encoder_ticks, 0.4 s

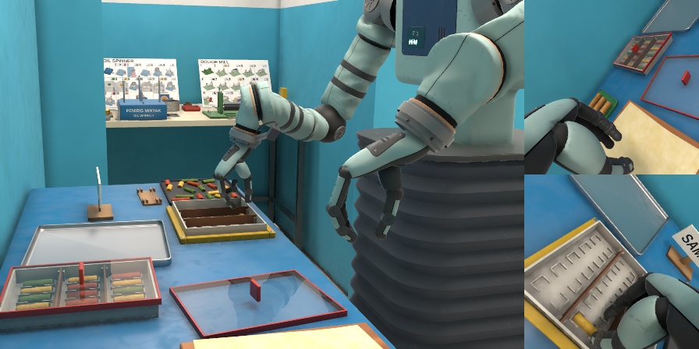R joints 19 21 -29 108 54 -118 80, 394 -142 845, -32 0 -95, 95 -3 -32, 10, tips 13 23 105, 13 55 106, 6 37 61. L joints 14 103 -41 117 71 -27 42, 387 430 963, 0 0 -100, -98 17 0, 22, tips 13 -22 105, 17 -56 106, 3 -57 105. Torso joints 325. Base. Camera 673 1021 1166, -26 -94 -22, -96 26 2
2260,2282,1714,3277,2666,706,2954,10,13,23,105,13,55,106,6,37,61,2208,3218,1578,3377,2856,1746,2522,22,13,-22,105,17,-56,106,3,-57,105,325,0,0,2048

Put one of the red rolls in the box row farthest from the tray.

2185,2428,1817,3356,2711,835,2786,9,13,24,105,13,55,106,6,37,62,2208,3218,1578,3377,2855,1745,2523,22,13,-22,105,17,-56,106,3,-57,105,325,0,0,2048
